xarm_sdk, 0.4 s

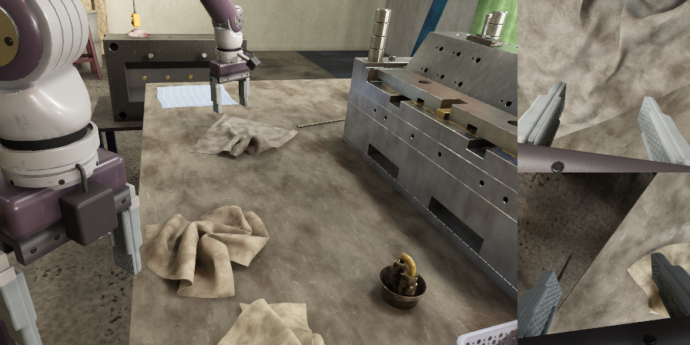R 413 16 936, 0 0 -100, 0 100 0, 94. L 73 726 856, -1 7 -100, -37 -93 -6, 76. Camera 675 -127 1198, -45 76 -47, 85 52 4
right.set_servo_cartesian([413.2, 15.9, 936.1, -179.9, -0.1, -180.0])
right.set_gripper_position(850)
left.set_servo_cartesian([73.2, 725.9, 856.1, -176.6, 1.8, -21.5])
left.set_gripper_position(685)

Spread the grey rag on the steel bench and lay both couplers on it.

right.set_servo_cartesian([413.0, 15.9, 936.3, -179.9, -0.1, -180.0])
left.set_servo_cartesian([85.1, 712.9, 851.4, -179.9, 0.3, -6.6])
left.set_gripper_position(722)
